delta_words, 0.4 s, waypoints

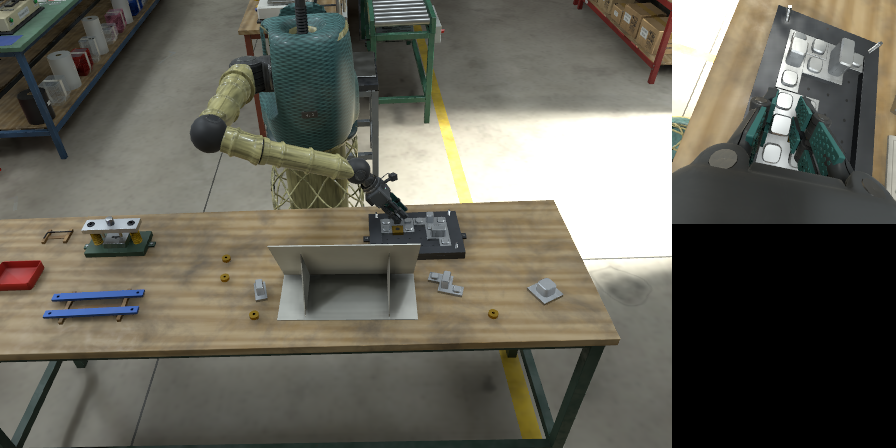R 155 1207 1488, 61 79 -1, -1 0 -100, 26. Base. Camera 1276, -3 64 77, 100 5 0

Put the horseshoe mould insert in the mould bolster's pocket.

R right 0 tipaway 0 open 10 B500500500
